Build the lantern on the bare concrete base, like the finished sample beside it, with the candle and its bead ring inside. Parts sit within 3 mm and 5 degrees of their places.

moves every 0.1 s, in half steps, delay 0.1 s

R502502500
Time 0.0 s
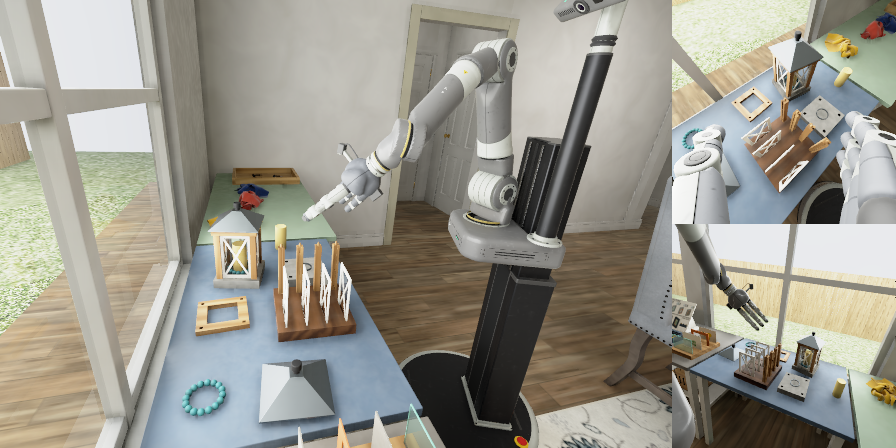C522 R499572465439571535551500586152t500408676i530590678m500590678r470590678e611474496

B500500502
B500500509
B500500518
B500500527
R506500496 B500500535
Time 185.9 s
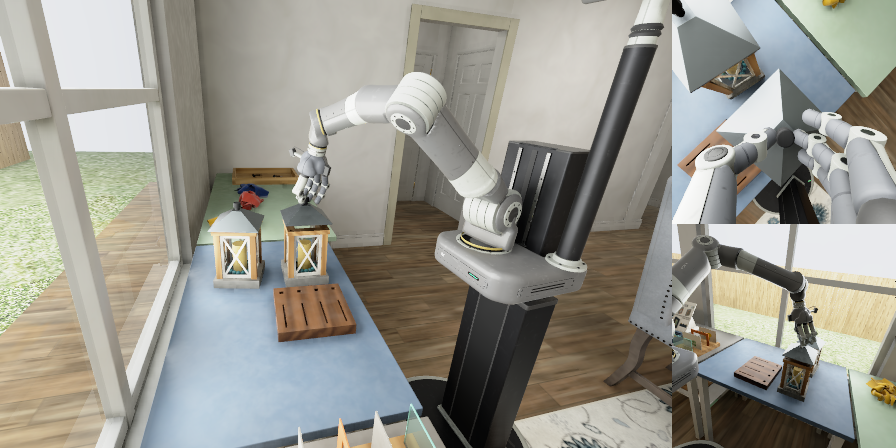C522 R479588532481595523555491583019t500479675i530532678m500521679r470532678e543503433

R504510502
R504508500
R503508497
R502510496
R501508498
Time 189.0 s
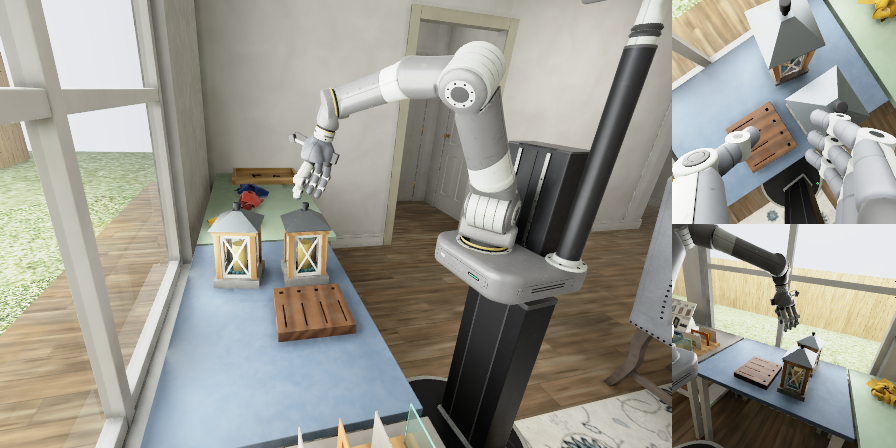C522 R480573502471595509537502593064t500455675i530543678m500543678r470543678e566489423

hold
R503500499
hold
hold
hold
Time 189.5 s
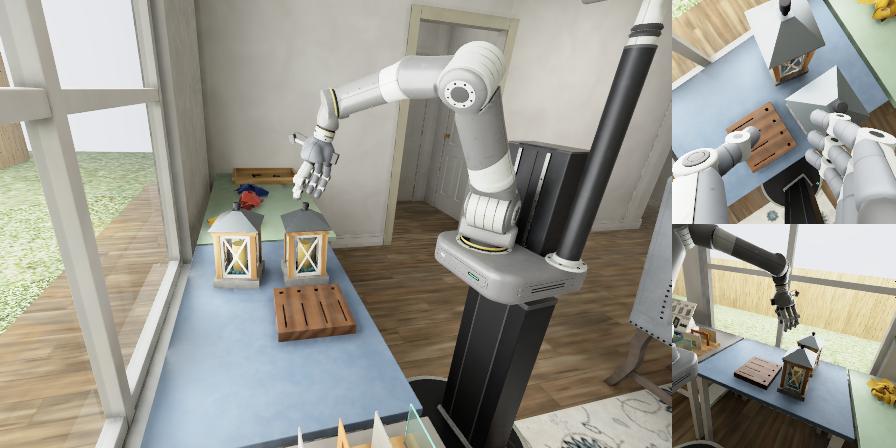C522 R480573502471595509537502593064t500455675i530543678m500543678r470543678e566489423

done
